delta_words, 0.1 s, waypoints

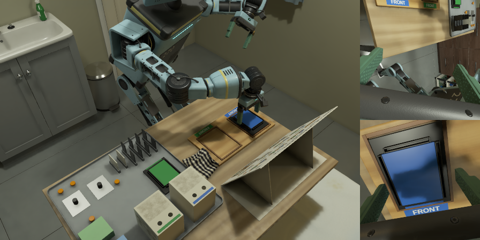R 269 968 1022, -1 100 0, -77 0 -63, 104. L 239 765 1324, -42 68 -60, -75 -63 -18, 110. Base. Camera 1029, -3 69 72, 100 4 0

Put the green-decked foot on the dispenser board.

R left 110 up 30 near 90 tipaway 0 L left 1 tipaway 0 B500500500
